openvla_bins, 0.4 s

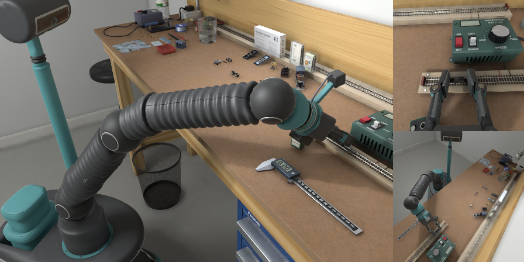R 307 8 736, 75 26 61, 46 46 -76, 33. Camera 1359, -6 -84 -54

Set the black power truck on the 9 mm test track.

129 130 129 128 128 128 72
